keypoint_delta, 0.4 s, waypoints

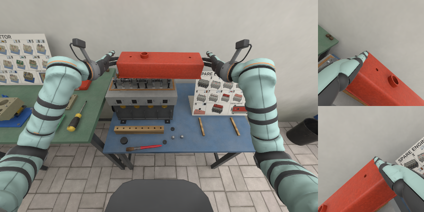R 136 256 414, -92 15 37, 40 39 83, 25, tips 47 87 62, 22 121 82, 4 129 85. L -129 258 420, 93 16 33, 36 -39 -85, 26, tips 46 -87 63, 22 -121 81, 4 -130 85. Base. Head 0 47. Camera 1413, 0 78 63, 100 0 0

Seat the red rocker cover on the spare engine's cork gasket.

R488501504502498496485486473i501486513m503468522 L511500504498499494514487470t500500500i502515513m503530522 B502504500
